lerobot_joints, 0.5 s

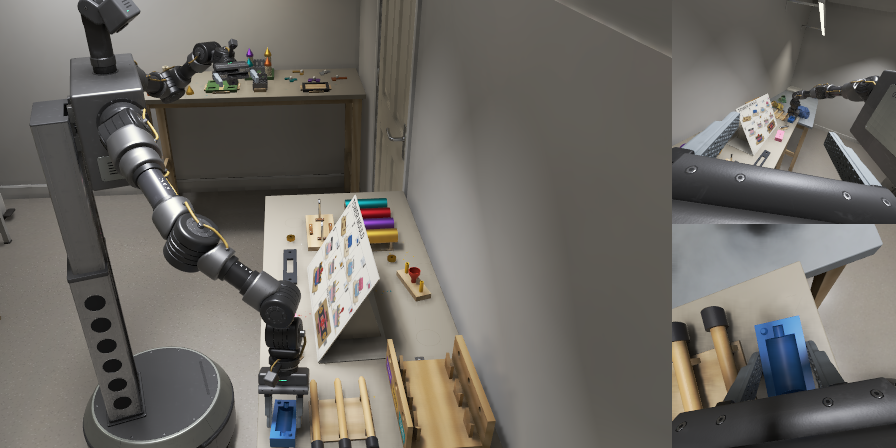R joints 29 70 -54 45 -57 -21 -9, 284 -829 891, -16 -39 -91, -93 38 0, 55. L joints 43 52 -17 121 -51 34 -102, 451 171 1358, 2 -100 -7, -100 -3 1, 110. Torso joints 911. Base. Camera 70 -1699 1968, 31 79 -53, 93 -36 0
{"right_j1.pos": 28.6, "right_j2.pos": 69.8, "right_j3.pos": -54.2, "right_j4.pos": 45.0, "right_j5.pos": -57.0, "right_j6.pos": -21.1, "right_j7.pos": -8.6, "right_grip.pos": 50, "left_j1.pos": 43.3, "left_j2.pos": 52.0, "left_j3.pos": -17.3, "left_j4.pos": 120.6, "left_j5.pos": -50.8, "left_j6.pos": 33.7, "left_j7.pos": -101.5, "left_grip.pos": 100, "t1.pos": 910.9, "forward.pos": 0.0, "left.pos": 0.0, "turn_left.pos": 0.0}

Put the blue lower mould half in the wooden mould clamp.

{"right_j1.pos": 28.0, "right_j2.pos": 73.3, "right_j3.pos": -53.4, "right_j4.pos": 52.3, "right_j5.pos": -59.8, "right_j6.pos": -22.6, "right_j7.pos": -5.5, "right_grip.pos": 41, "left_j1.pos": 43.1, "left_j2.pos": 52.2, "left_j3.pos": -17.1, "left_j4.pos": 120.7, "left_j5.pos": -50.8, "left_j6.pos": 33.8, "left_j7.pos": -101.5, "left_grip.pos": 100, "t1.pos": 911.0, "forward.pos": 0.1, "left.pos": 0.0, "turn_left.pos": 0.0}
